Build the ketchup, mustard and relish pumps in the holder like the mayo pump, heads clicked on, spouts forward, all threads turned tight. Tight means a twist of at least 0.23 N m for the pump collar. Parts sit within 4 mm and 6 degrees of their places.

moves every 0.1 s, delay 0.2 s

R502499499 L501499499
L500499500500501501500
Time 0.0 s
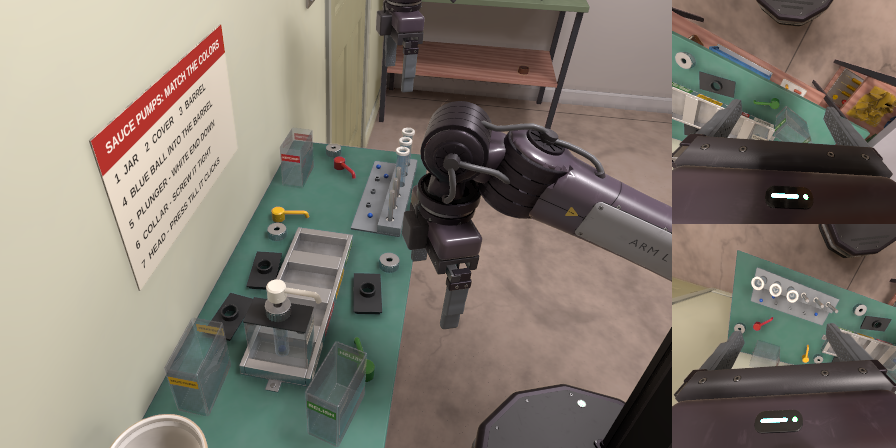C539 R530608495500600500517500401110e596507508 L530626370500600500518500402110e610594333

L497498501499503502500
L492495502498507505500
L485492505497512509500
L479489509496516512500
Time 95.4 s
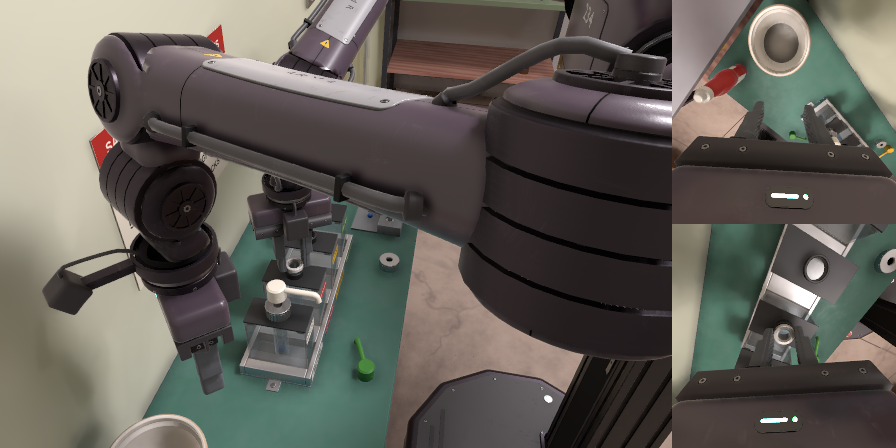C539 R483644400501600500595499530027e523539452 L466613332500600500453500588051e525530290

hold
R502500502500500500516
hold
hold
hold
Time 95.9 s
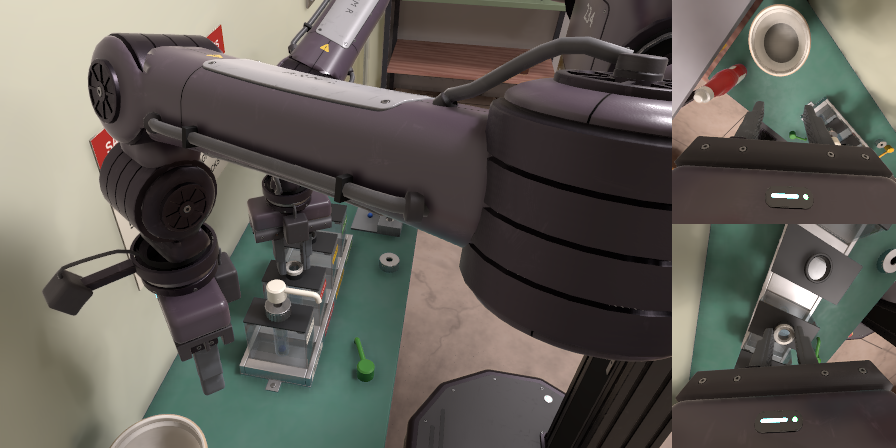C539 R483644400500600500595499530027e523539452 L466613332500600500453500588051e525530291

hold
R501499500
R501496500
R502490501
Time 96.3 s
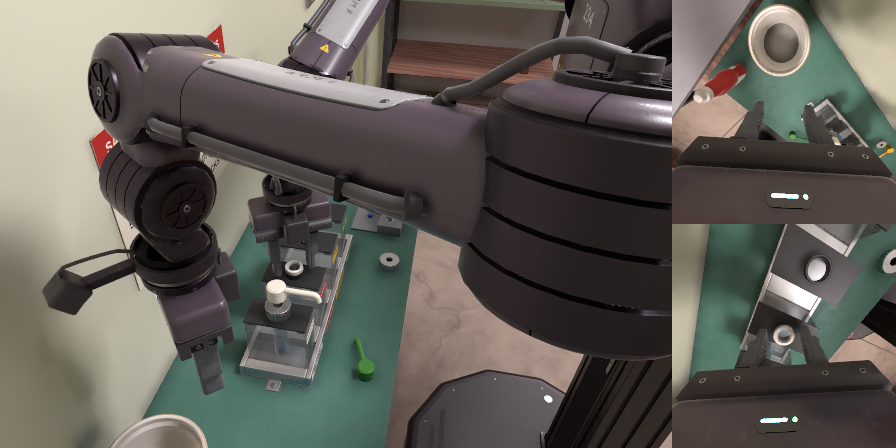C539 R483644400501600500595499530043e523539452 L466613332500600500453500588051e525530291

R502482503500501501500
R502474504500502501500
R504471508500504500500
R506475515500508500500
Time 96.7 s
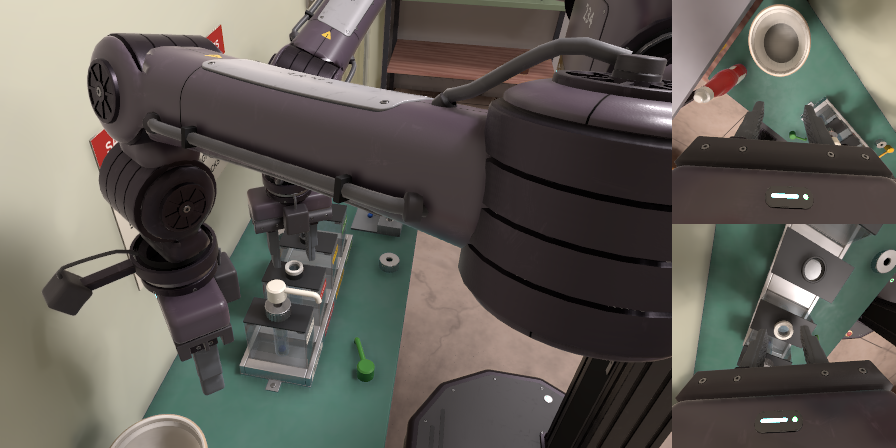C539 R483639400500600500596500529043e524537454 L466613332500600500453500588051e525530290

R510484522499513500500
R513494531499519500500
R515503541500524500500e506502538
R519510549500529499500e510506545
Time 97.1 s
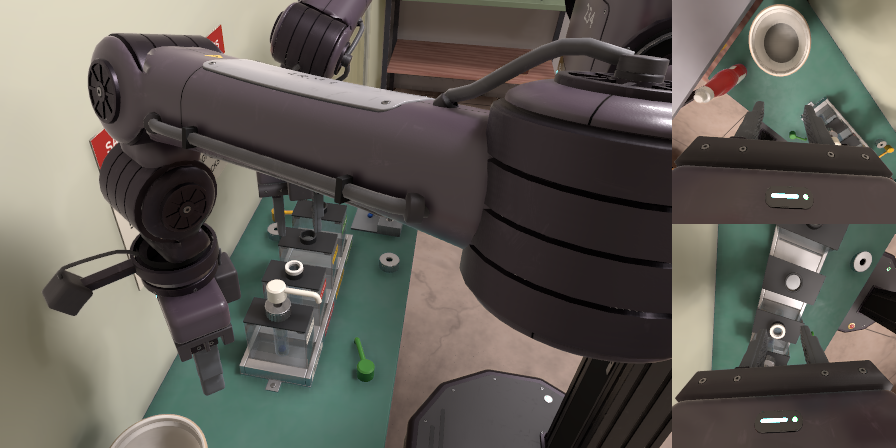C539 R486630407500600499599501514043e526531463 L466613332500600500453500588051e525530291

R521514554500533499500e514511549
R522516557500535500500e519513551
R522516558500535500500e523513549
R523516559500535500500e528513547
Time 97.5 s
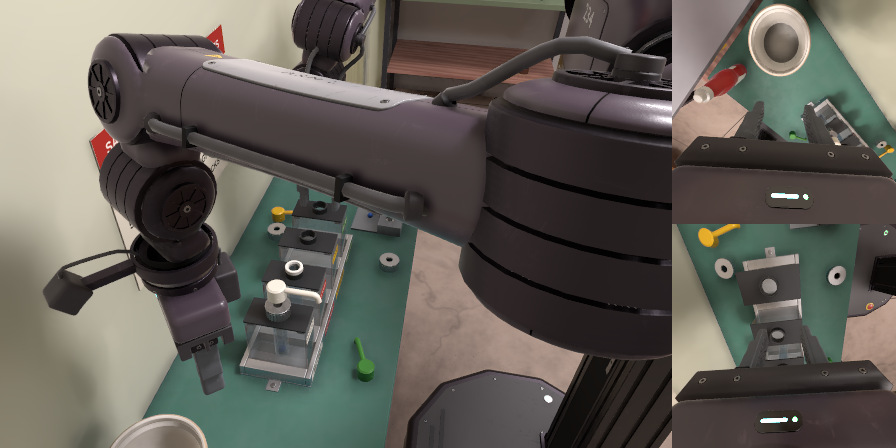C539 R494635429500600499595500468043e531534483 L466613332500600500453500588051e525531290

R523516558500535500500e532513544
R522516558500535500500e535513540
R522517558500535499500e537514536
R522517558500535499500e539513532
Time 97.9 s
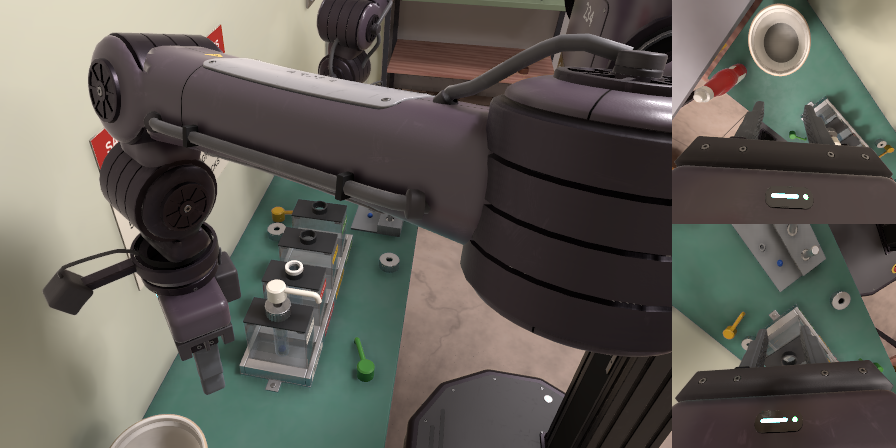C539 R505643458499600499559500419043e548540509 L466613332500600500453500588051e525530290

R522517558500535500500e542511528
R522517558501535500500e541511523
R521516555501533500500e540517519
R520515552500531500500e538516515
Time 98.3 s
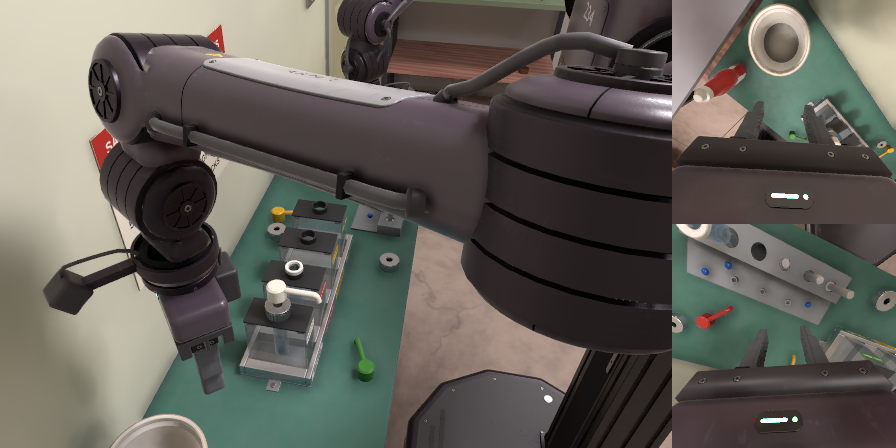C539 R513650480500600499515499401043e562544520 L466613332500600500453500588051e525530290

R518515546500528500500
R515515540500524500500
R512515531500519500500
R509515522501514500500
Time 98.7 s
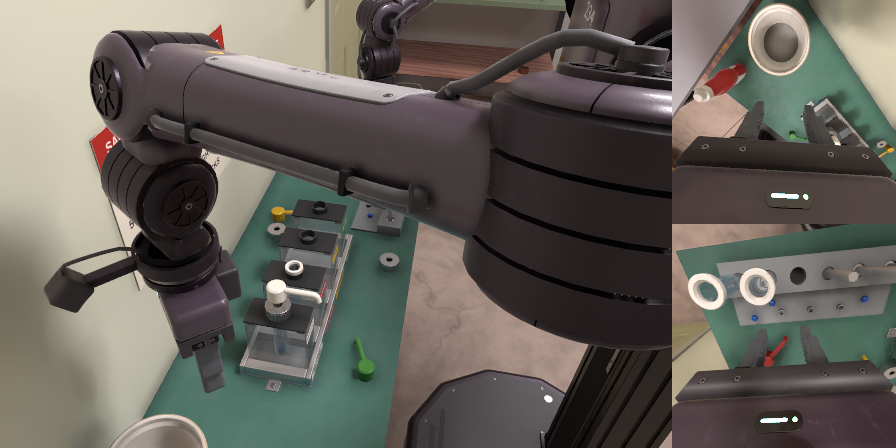C539 R522658504500600499466499406043e583551527 L466613332500600500453500588051e525530290

R506513515501510500500
R504509510500506500500
R503505505500503500500
hold
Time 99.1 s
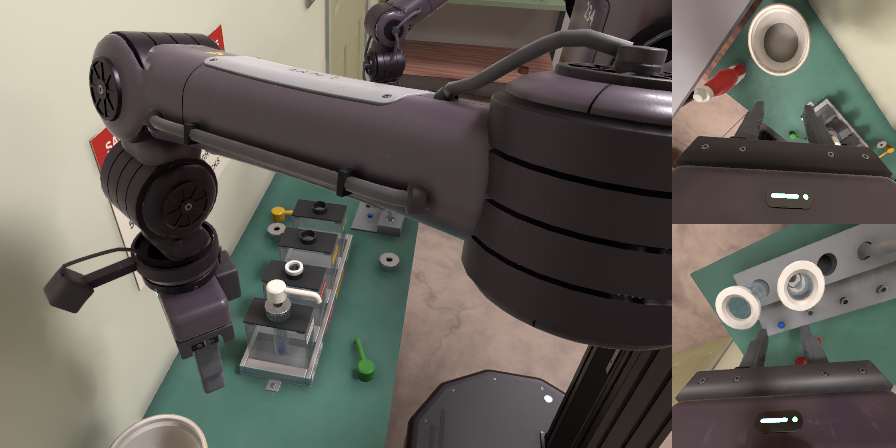C539 R525664512500600500451500413043e585553528 L466613332500600500453500588051e525530291

hold
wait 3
R500499498
hold
hold
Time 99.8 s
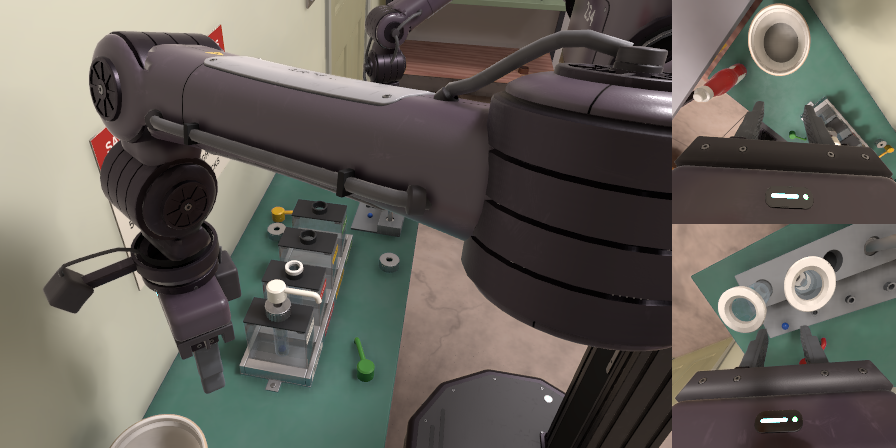C539 R525664512500600500450500413043e585553528 L466613332500600500453500588051e525530291

hold
R500504499500500501481
R500509500
R501512500
